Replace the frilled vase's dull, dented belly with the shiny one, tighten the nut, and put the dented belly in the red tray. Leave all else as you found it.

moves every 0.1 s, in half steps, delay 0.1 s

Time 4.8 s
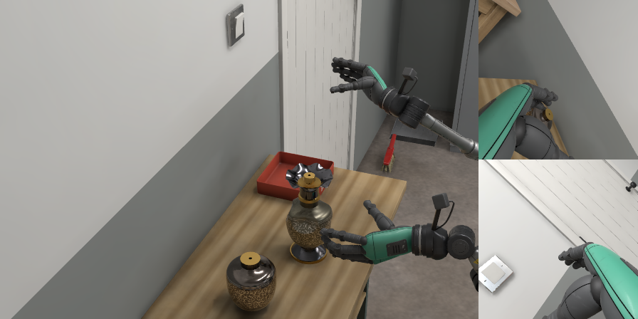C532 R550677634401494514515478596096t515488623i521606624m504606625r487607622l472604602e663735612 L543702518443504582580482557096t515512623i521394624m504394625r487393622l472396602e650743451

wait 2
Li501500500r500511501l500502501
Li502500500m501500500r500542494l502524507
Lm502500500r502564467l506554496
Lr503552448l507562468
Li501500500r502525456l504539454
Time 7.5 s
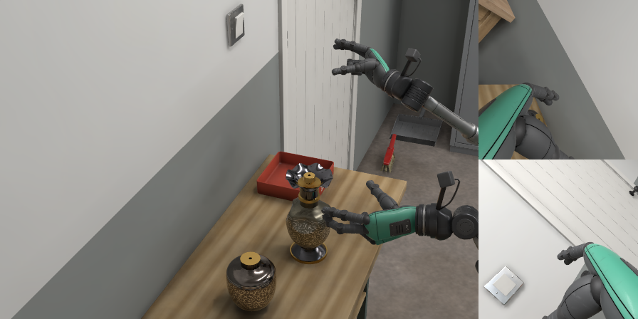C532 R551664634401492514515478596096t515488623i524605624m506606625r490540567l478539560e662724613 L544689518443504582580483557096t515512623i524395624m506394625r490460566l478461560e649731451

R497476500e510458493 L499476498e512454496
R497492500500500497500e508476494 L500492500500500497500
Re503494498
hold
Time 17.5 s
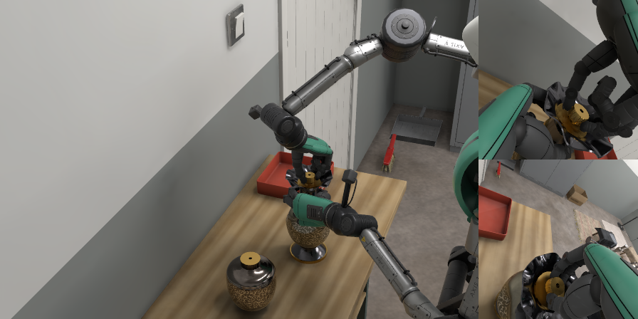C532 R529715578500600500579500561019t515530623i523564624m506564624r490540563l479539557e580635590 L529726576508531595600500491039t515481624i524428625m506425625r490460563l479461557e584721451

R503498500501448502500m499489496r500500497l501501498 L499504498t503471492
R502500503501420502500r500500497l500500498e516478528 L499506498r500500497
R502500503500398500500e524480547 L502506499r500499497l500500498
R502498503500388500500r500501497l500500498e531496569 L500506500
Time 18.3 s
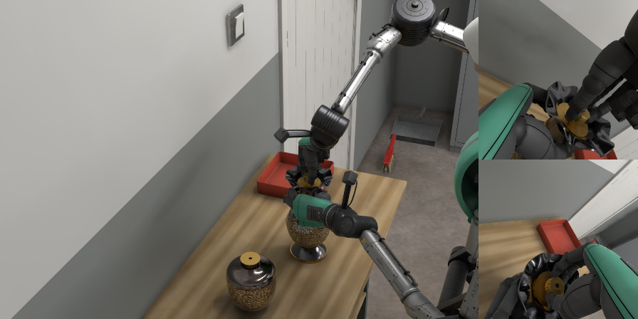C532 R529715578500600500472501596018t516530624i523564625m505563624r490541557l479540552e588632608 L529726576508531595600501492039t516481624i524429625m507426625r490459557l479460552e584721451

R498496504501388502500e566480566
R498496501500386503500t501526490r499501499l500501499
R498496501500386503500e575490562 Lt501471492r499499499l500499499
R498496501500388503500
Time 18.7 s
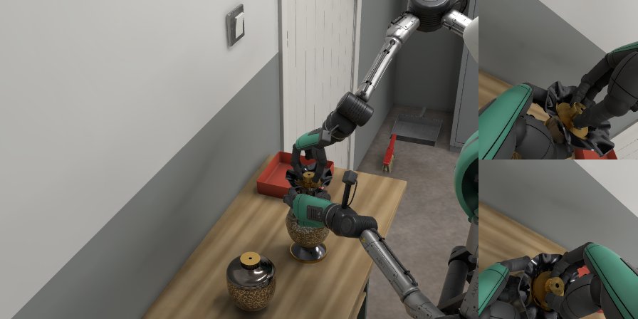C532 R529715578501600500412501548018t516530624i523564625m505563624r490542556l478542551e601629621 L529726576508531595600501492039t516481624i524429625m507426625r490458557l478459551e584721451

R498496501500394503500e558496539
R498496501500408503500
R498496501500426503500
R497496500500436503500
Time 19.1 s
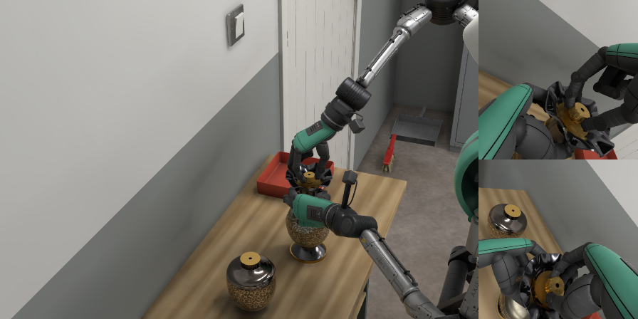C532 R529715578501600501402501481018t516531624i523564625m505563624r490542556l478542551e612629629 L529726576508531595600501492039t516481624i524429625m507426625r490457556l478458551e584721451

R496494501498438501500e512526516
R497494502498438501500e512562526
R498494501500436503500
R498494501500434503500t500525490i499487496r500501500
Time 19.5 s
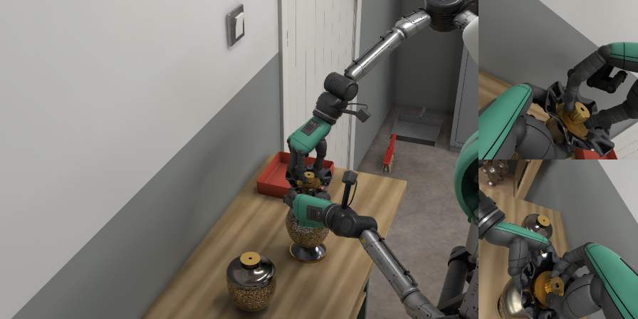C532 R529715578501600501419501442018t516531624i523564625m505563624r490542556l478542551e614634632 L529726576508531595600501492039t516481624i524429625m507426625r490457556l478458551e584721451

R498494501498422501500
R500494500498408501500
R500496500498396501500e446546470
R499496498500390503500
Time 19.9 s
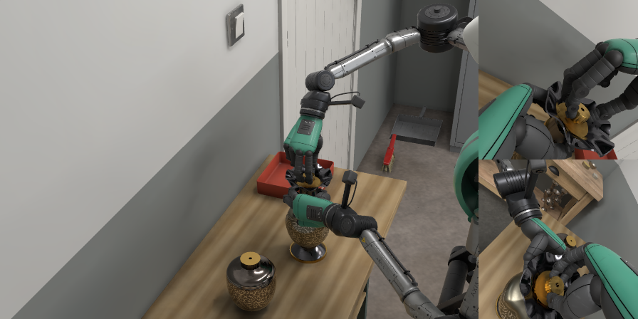C532 R529715578500600500464500407018t514531624i525564625m505563625r490543556l478542551e611648633 L529726577508531595600501492039t516481624i524429625m507426625r490457556l478458551e584721451

R500496497500388503500e421520439
R500496497498388501500
R500496497500388500500 Lt500470492r500499500
R503498498501388502500e427502414
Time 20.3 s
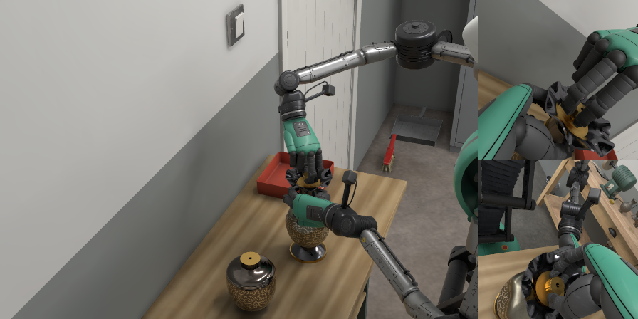C532 R529715578500600499540499408017t513531624i525563625m505564625r490543556l478542551e596653622 L529726577508531595600501492039t516481624i524429625m507426625r490457556l478458551e584721451

R503498498502388503500
R503498498504388502500t504525491i497488496
R503500498503398500500e463488433
R502500499503416500500
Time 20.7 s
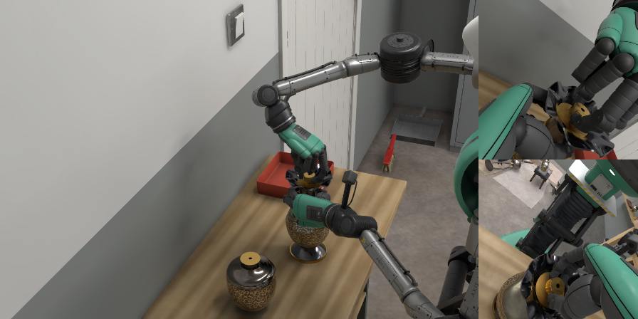C532 R529714578500600499593500463018t513530624i524563625m505563625r490543556l478542551e584654605 L529726576508531595600501492039t516481624i524429625m507426625r490457556l478458551e584721451

R501500502503444500500
R502500503503472500500
hold
hold
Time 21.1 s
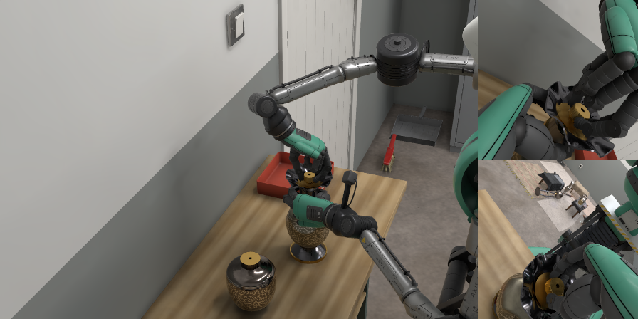C532 R529714578500600499600500495018t514530624i523563625m505562624r490543556l478542551e580653598 L529726576508531595600501492039t516481624i524429625m507426625r490457556l478458551e584721451

R500500500500500500500
hold
hold
hold
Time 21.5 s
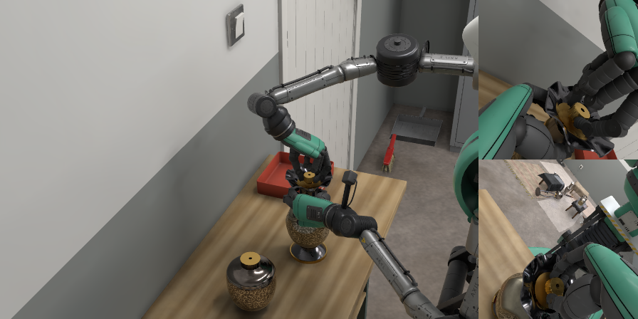C532 R529714578501600498600499495018t514530624i523563625m505563624r490543556l478542551e580653598 L529726576508531595600501492039t516481624i524429625m507426625r490457556l478458551e584721451

hold
R503500500503506500500t502515496i499493498m501495498
R504498502506512501500t500501500i500499500m500499500
R502498503506518501500t500499500i500501500m500501500
R500498503503526500500t500499500i500502500m499502500
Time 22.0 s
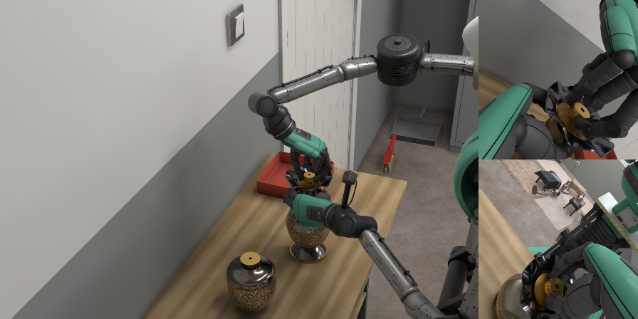C532 R529714577500600499600500490020t514528625i524563625m505563625r490543556l478542551e581653599 L529726576508531595600501492039t516481624i524429625m507426625r490457556l478458551e584721451

R500494503502554499500t501500499i500503500m500503500
R500490503502586499500t501499499i500503500m500503500e527498550
R500488503502608499500t501494499i500507500m500506500r500498502l500499501
R499490506500620500500t501493500m501506500r500499504l501498505
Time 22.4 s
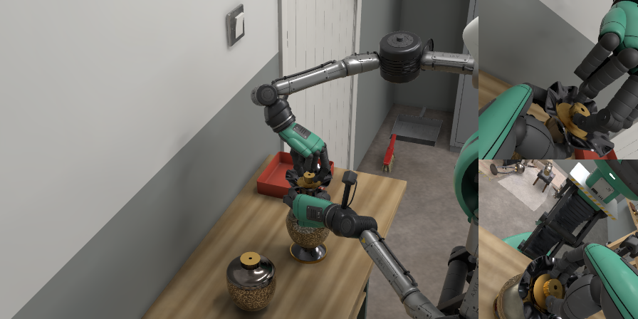C532 R529713578500600500586500448025t514526624i524566625m505566625r490543556l478542551e583653604 L529726576508531595600501492039t516481624i524429625m507426625r490457556l478458551e584721451

R500494503500624500500t501496500r500497505l500499504e578498599
R500498503499626498500t501499501r500499506l501498504
R500498500499626498500l501499504e595480586
R501500502500626500500r500501503l501499504
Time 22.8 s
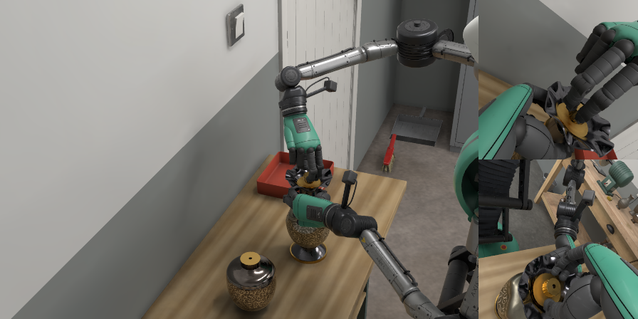C532 R529712578500600501516500401036t515521624i524572625m506571625r490540562l478540556e597653622 L529726576508531595600501492039t516481624i524429625m507426625r490457556l478458551e584721451

R500498500500618500500t500501500r500500502l500500502e582460554
R499498498498610501500r500500502l500500502
R499498498498594501500e542430517
R500500497498578501500
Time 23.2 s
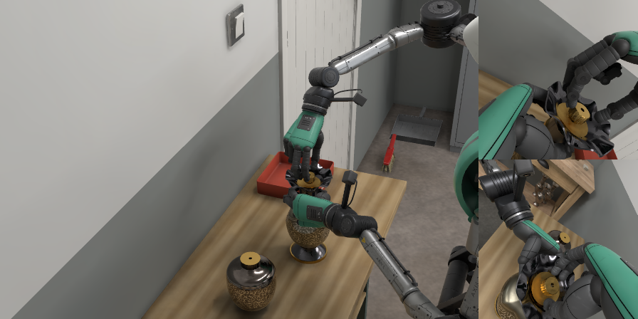C532 R529712578501600501440501420035t515522624i524572625m506572625r490540565l478539559e613645633 L529726576508531595600501492039t516481624i524429625m507426625r490457556l478458551e584721451

R502500499500566500500
R502502499499564498500e499450486
R502500499499566498500e499488496
R502502499499572498500e496526505
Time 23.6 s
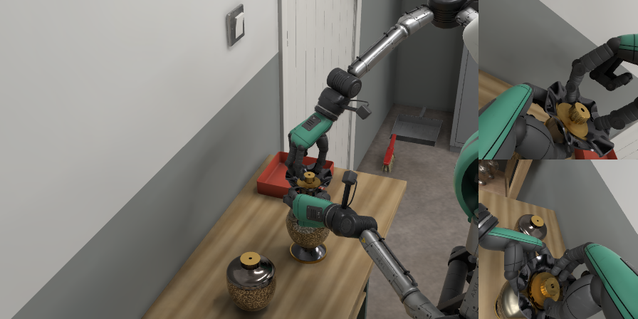C532 R529712578501600500410500457035t515522624i524572625m506572625r490540566l478539560e615632632 L529726576508531595600501492039t516481624i524429625m507426625r490457556l478458551e584721451

R498500501500576500500e493550510
R497498502500586500500e476548498 Le500500500
R497500502502604499500
R497500500502618499500
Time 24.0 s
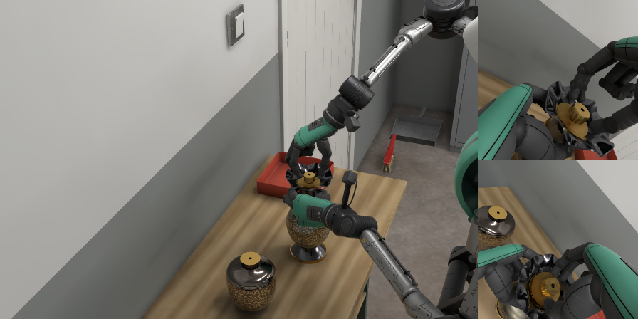C532 R529712578501600499401501512035t515522624i524572625m506572625r490540566l478539560e614639633 L529726576508531595600501492039t516481624i524429625m507426625r490457556l478458551e584721451

R498502497502624499500e412506438
R499502498500624497500e409500423
R499500498500626497500e417500420 Le502500499
R500502500502626496500
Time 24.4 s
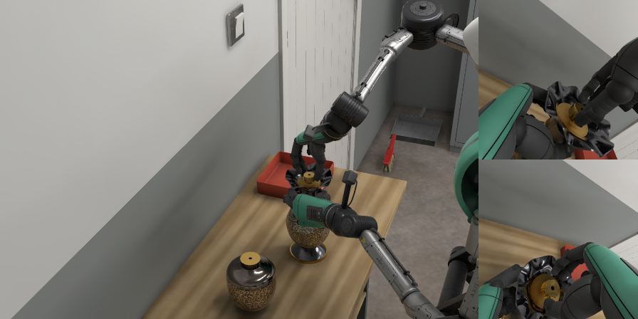C532 R529712578499600499445500583035t515522624i524572625m506572625r490540566l478539560e598641622 L529726576508531595600501492039t516481624i524429625m507426625r490457556l478458551e584721451

R502498499502624496500e439506420
R503506498499624496500e447510425
R500502497500624497500e460492428
R500504497499608496500e470498442
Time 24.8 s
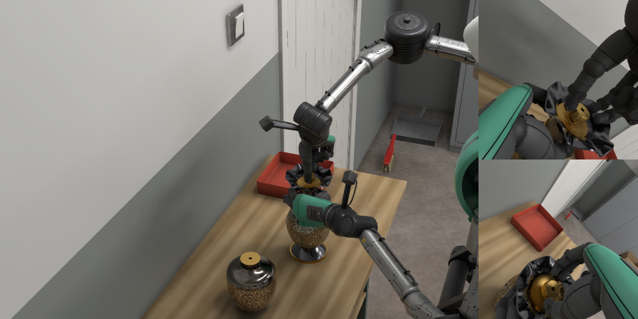C532 R529712578499600500529500596035t515522624i524572625m506572625r490540566l478539560e585643607 L529726576508531595600501492039t515481624i524429625m507426625r490457556l478458551e584721451

R497498500500572497500
R500502500499542498500
R504506495499526498500e493474473
R502504499500526500500e493436450 Le500498500
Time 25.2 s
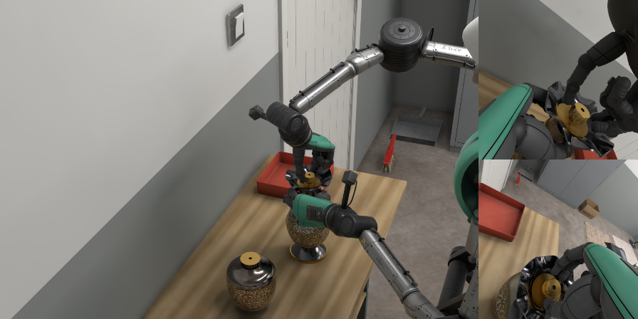C532 R529713578500600500570500571035t515522624i524572625m506572625r490540566l478539560e581644599 L529726576508531595600501492039t515481624i524429625m507426625r490457556l478458551e584721451

R497498502501526502500e493440450
R497498502500518500500
hold
hold
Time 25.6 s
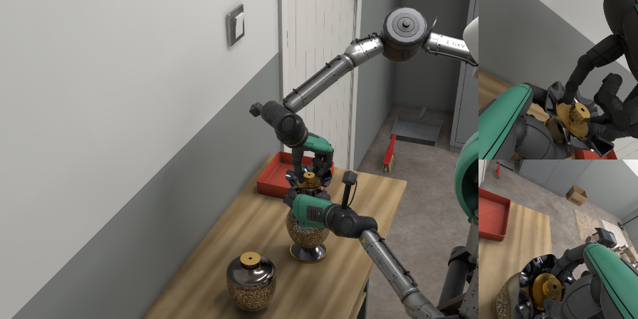C532 R529713578500600500580500560035t515522624i524572625m506571625r490540566l478539560e580634591 L529726576508531595600501492039t516481624i524429625m507426625r490457556l478458551e584721451

hold
R498504501t500503500i500498500m500498500
R498510501t500509500i500492500m500492500
Rt500512500i500489500m500489500
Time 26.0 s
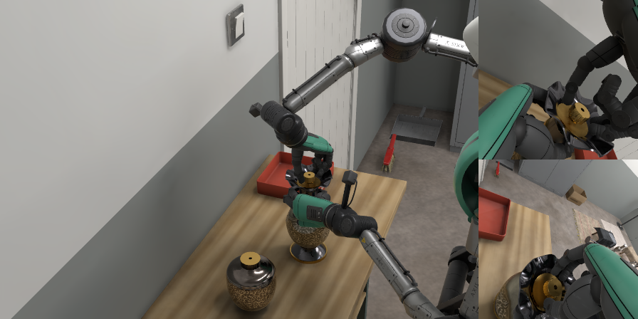C532 R529714578500600500580500560033t515523624i524571625m506571625r490540566l478539560e580635591 L529726576508531595600501492039t515481624i524429625m507426625r490457556l478458551e584721451

R501504502500494500500t500507500i500492501m500493501
R501500502500474500500t500503499i500502500m500502500l500500499
R501502502501448502500t501508497i499502499m500501498r500500497l501500497
R500502500500418503500t500514495i499499498m500498497
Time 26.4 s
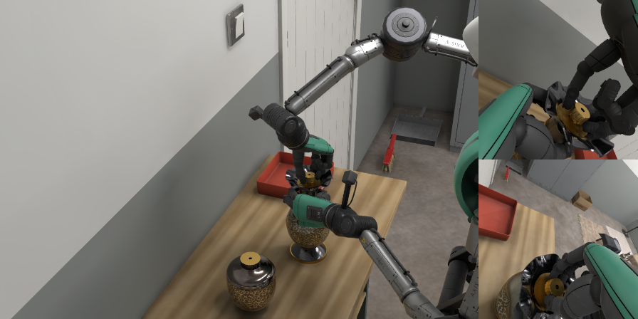C532 R529714578500600500572500569023t516527625i524564626m506565625r490540566l478539559e580635591 L529726576508531595600501492039t516481624i524429625m507426625r490457556l478458551e584721451

R501500502500398500500t500513496r500500497e523476542
R502500503500390500500t499514497i500494499m500495499r500500497l501501497e530502572
R501498504501388502500t499513497e537520587
R501498504500388503500r500500497 L500506500
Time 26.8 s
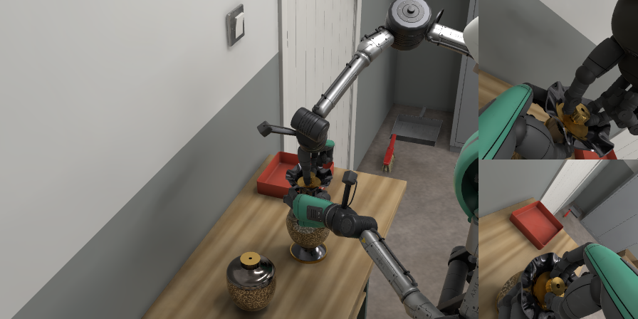C532 R529715578500600500511500599020t517529624i524564625m506564624r490540562l479540556e584631599 L529726576508530595600501491039t516481624i524429625m507426625r490457556l478458551e584721451

R501498504500388503500i499496499r500500497l500500498
R500498503500388503500t499514496l500500498
R500498503500388503500r500501497l500500498
R499496506500388503500e571492567
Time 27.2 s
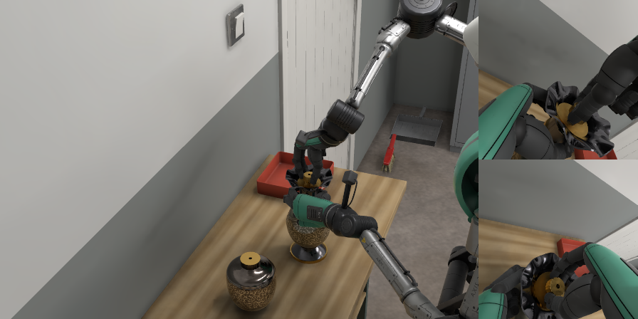C532 R529715577500600500437501578020t517529624i523564625m506564624r490540559l479540553e594630614 L529726576508531595600501492039t516481624i524429625m507426625r490457556l478458551e584721451

R499496506500388503500l500501499
R498496504500388503500e571496552 Lt499471491i498512497m499515495
R498498504500392503500r500501499l500501499
R498496504500408503500
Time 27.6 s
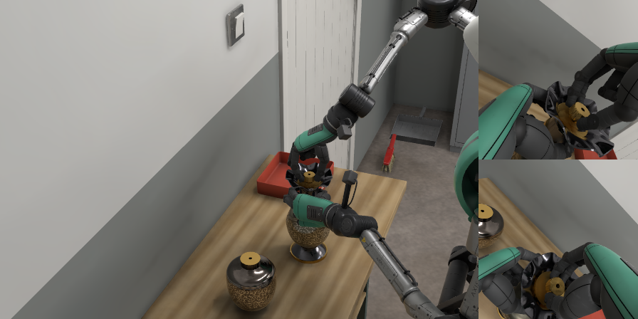C532 R529715577501600500401501511020t517529624i523564625m506564624r490541557l478541552e608630627 L529726576508531595600501492039t515481624i524428625m507426625r490457556l478458551e584721451

R498496504500426503500e521492509
R495496504500436503500t499512496i499495498m500495498r499501499l500501499
R494496502500438503500e514532519
R495496504500436503500
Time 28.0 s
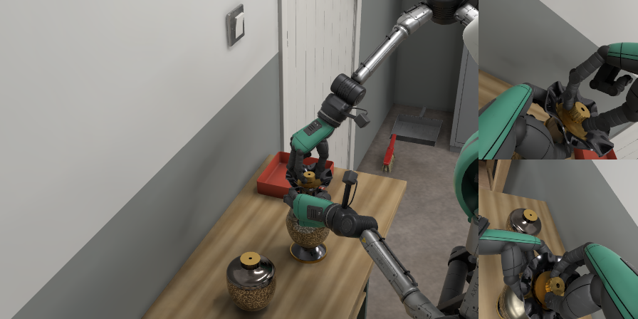C532 R529715578501600501408501460020t517530624i523565625m506565625r490542556l478542551e613629630 L529726576508531595600501492039t515481624i524428625m507426625r490457556l478458551e584721451

R496496505498434501500
R496494505497432502500
R497494502497422502500
R497496502498408501500
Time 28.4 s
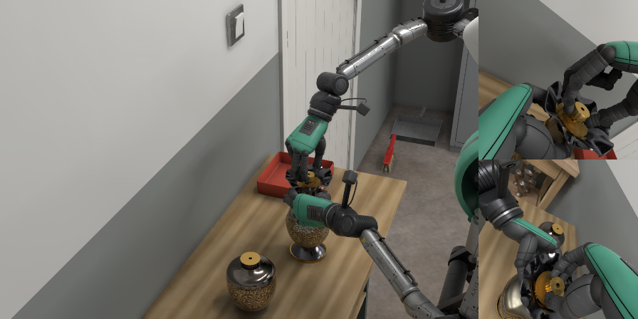C532 R529715578500600501436501423020t518530624i523565625m506565625r490543556l478542551e614641634 L529726577508531595600501492039t515481624i524428625m507426625r490457556l478458551e584721451

R496496501498396501500e441546466
R497496500498390501500
R497496500498388501500
R499496498498388501500e418514426
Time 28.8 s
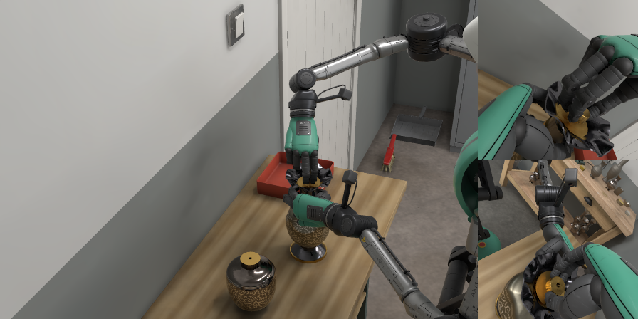C532 R529715578500600501504501400020t518531624i523566625m506565625r490543556l478542551e604652628 L529726577508531595600501492039t515481624i524428625m507426625r490457556l478458551e584721451

R499498498498388501500t498511497i500494499m499493498
R500498497501388502500
R500498497501388502500e439498413
R502498499500388500500
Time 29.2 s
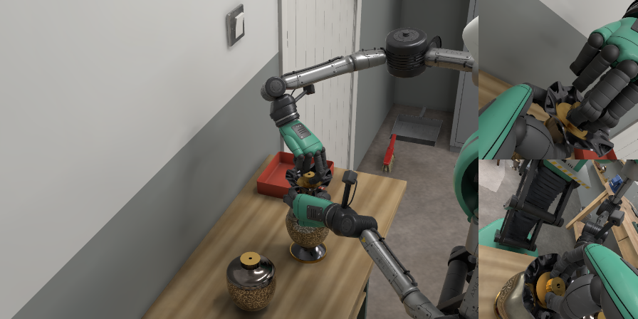C532 R529715578499600500573501432020t517530624i524564625m506564625r490543556l478542551e589655613 L529726577508531595600501492039t515481624i524428625m507426625r490457556l478458551e584721451

R502498499500398500500
R500500497502416499500e477490452
R502500499502446499500
hold
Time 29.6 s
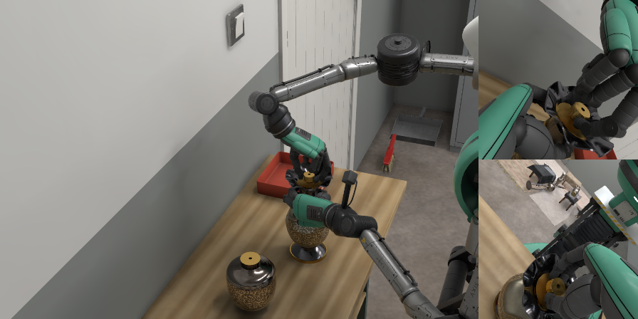C532 R529714578500600500599500490020t517529624i524564625m505564625r490543556l478542551e581653600 L529726576508531595600501492039t515481624i524428625m507426625r490457556l478458551e584721451

R502500499500494500500
R500500500
Ri499497499m501496498
R502498499500504500500t499505499i500499500m500498499
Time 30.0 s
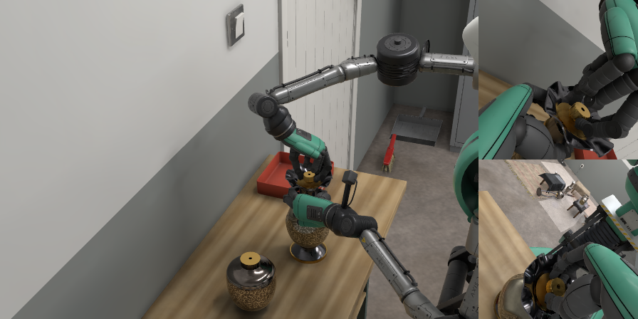C532 R529714578500600500600500495020t517529624i524563625m505564625r490543556l478542551e580652599 L529726576508531595600501492039t515481624i524428625m507426625r490457556l478458551e584721451

R502498499500510500500t500499500i500501500m499500500
R500498500500516500500t500499500m499501500
R500498500500520500500t500499500i500502500m500502500
R500494500502544499500t500499500i500503500m500503500
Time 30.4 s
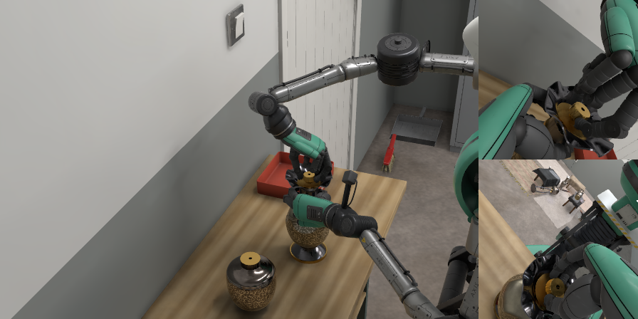C532 R529714578500600500599500487023t517527624i524564625m505565625r490543556l478542551e581653599 L529726576508531595600501492039t515481624i524428625m507426625r490457556l478458551e584721451

R498490501500576497500t500496500i500504500m500504500e520500537
R500488503499604498500t499495499i500505500m501505500r500500503l500498503e536498566
R500490503499616498500t499496500r500499504l500499503e555496586
R500492503499622498500i500503500m501503500r500498507l501498506e570496595
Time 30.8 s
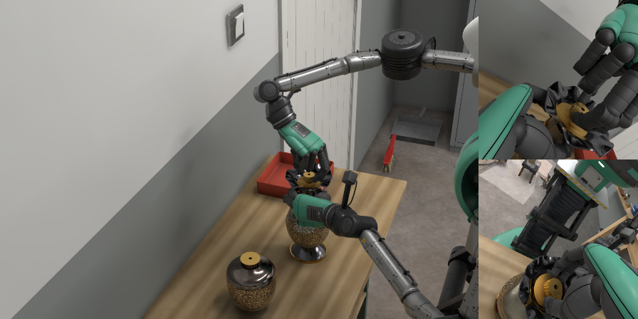C532 R529713578500600501577501436032t516523624i524569625m506570625r490542557l478541552e585653607 L529726576508531595600500491039t515481624i524428625m507426625r490457556l478458551e584721451

R500496503499624498500r500499504l501499503e582494596
R500496503500626500500r500500504l501498504
R498498501500626500500r500500502l501499503e594478578 Lt501471492i499512498
R500498500498620501500r500500502
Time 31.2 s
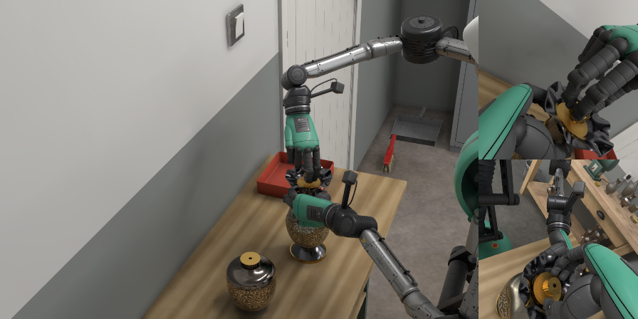C532 R529712578501600501501501400035t516522624i524571625m506572625r490541563l478539557e600652625 L529726576508531595600500492039t515481624i524428625m507426625r490457556l478458551e584721451

R500498500498610501500t499500500r500500502e570456541
R500498497498598501500l500500501e547434520
R499500498498582501500r500499501
R499500498498570501500r500499501e512424489
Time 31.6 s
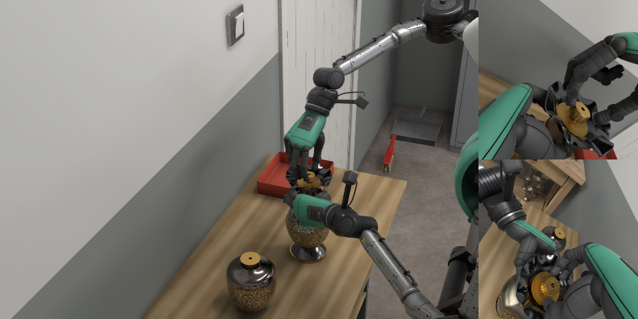C532 R529712578500600501432501426035t515522624i524571625m506572625r490541565l479539559e614642634 L529726576508531595600501492039t515481624i524428626m508426625r490457556l478458551e584721451

R499500498499564498500
R502500499499562498500e494454482
R503502498500564497500e500498500
R500500500500568500500e497534510
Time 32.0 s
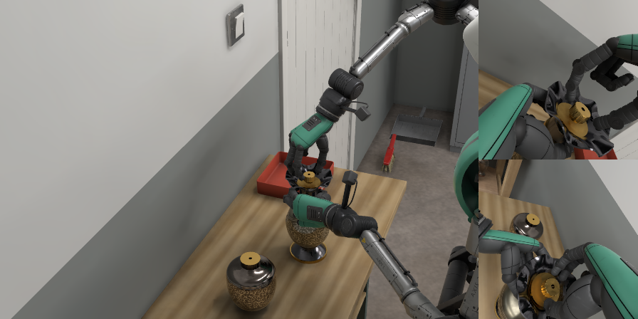C532 R529712578501600500407501463035t515522624i524571625m506572625r490540566l479539559e615629631 L529726576508530595600501492039t515481624i524428626m508426625r490457556l478458551e584721451

R497498502500572500500e490550510
R497500502500586500500e473552500
R498502501502606499500
R497502500502620499500
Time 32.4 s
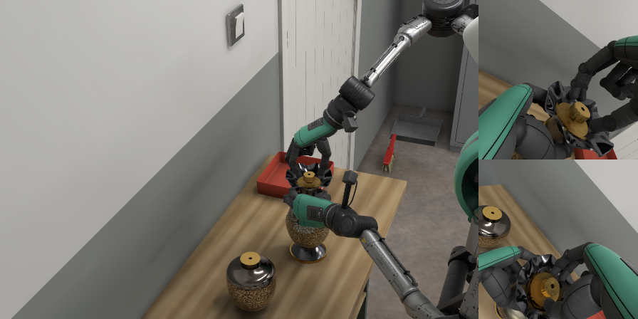C532 R529712578500600500402500518035t515522624i524571625m506572625r490540566l479539559e613638632 L529726576508531595600501492039t515481624i524428626m508426625r490457556l478458551e584721451

R498498497502626499500e410504432
R500502497500626497500e415498424
R500500497500626497500e421504419
R502504499500624497500e429518420
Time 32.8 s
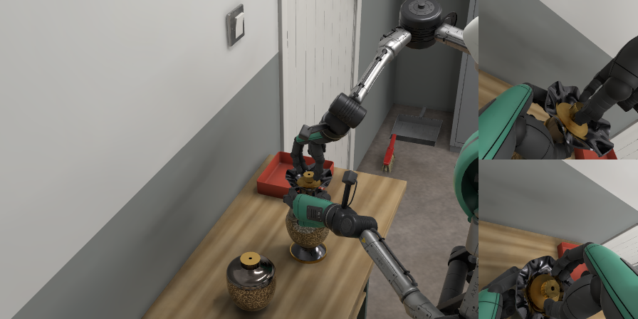C532 R529712578499600499451500587035t515522624i524571625m506572625r490540566l479539559e597640621 L529726576508531595600501492039t515481624i524428626m508426625r490457556l478458551e584721451

R500504497499624496500e441514422
R500502500499624496500e452510428
R500502500499624496500e458504429
R502506499500604497500e471498444
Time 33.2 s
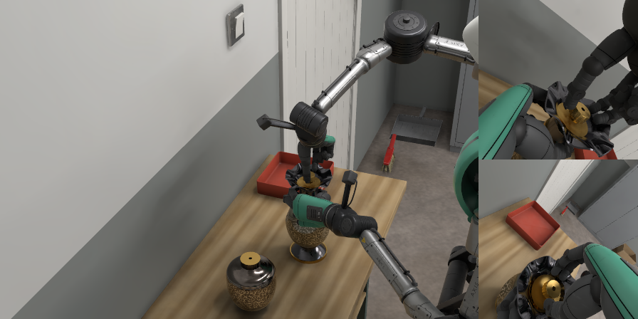C532 R529712578499600500535501594035t515522624i524571625m506572625r490540566l479539559e585642606 L529726576508531595600501492039t515481624i524428626m508426625r490457556l478458551e584721451

R499504496500572497500e484488457
R500504497500552497500e487456448
R500502500500536500500e491446447 Le499500498
R497498502
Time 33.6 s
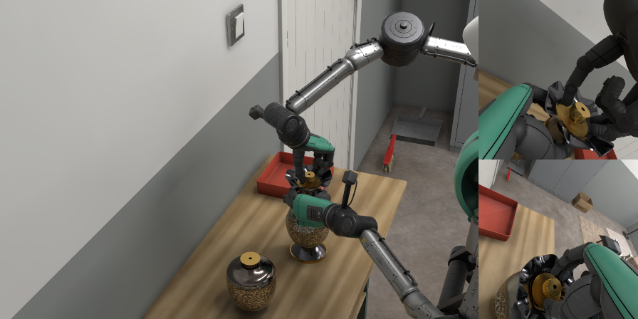C532 R529713578500600501577499564035t515522624i524571625m506572625r490540566l479539559e580639595 L529726576508531595600501492039t515481624i524428626m508426625r490457556l478458551e584721451

R498498501497504500500
R500502500499500498500
R500500500
R500500500500500500500
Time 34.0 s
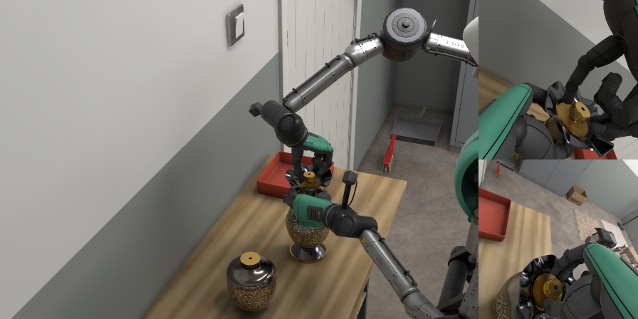C532 R529713578500600500580500560035t515522624i524571625m506572625r490540566l479539559e580635591 L529726576508531595600501492039t515481624i524428626m508426625r490457556l478458551e584721451

R500502500t500506500i500496501m500495501
R500506500t500512500i500490501m500490501
R500508500t500512500i500489500m500489500
Rt500503499i499498499m500499499
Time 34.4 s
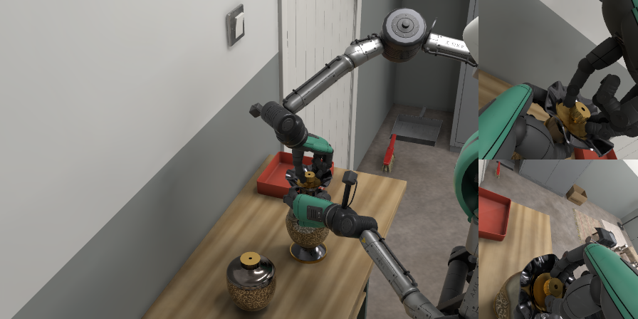C532 R529714578500600500580500560023t515528625i524565626m506565626r490540566l479539559e580635591 L529726576508531595600501492039t515481624i524428626m508426625r490457556l478458551e584721451

R501502502500486500500t501507497i499500498m500501498r500500498l500501498
R501502502500460500500t502512496i499497498m500499498r500500497l501500497e504494512
R498500501500432500500t502513496m500496498l501501497
R501500502501408502500t501513497i499495499m500496499r500500497l501501497
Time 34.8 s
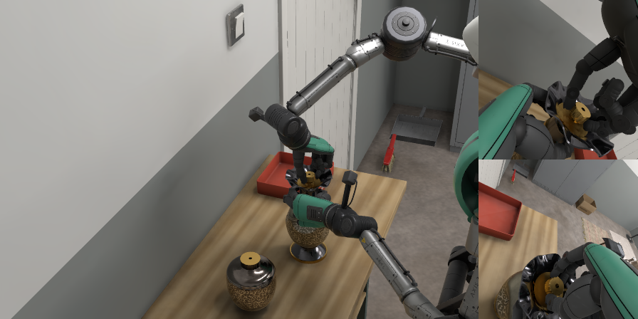C532 R529714578500600500568500574021t516529624i524565625m506564624r490540564l479539557e580635592 L529726576508531595600500492039t515481624i524428626m508426625r490457556l478458551e584721451

R502500503500394503500t500512497i499494499m500496499r500500497e527478550
R501500504498388501500t499512497l500500498e534500574
R498500504498388501500r500500497l500500498e543504583
R498498504500388503500l500500498
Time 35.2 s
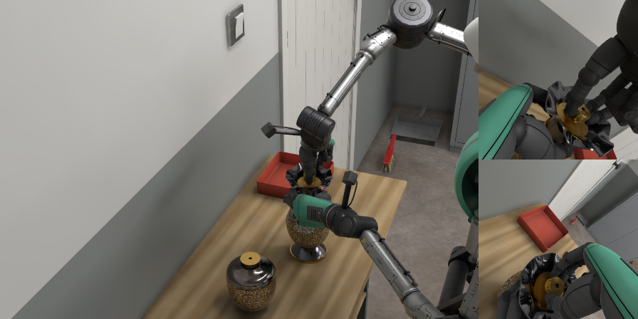C532 R529714578501600499500501600020t516529624i523564625m506563624r490540561l479540554e585631601 L529726576508530595600501492039t515481624i524428626m508426625r490457556l478458551e584721451

R498498501501388504500r500501497l500501498
R498498501501388502500e561482567
R498498501501388502500e568482566
R498498504500390503500r500501498l500501499
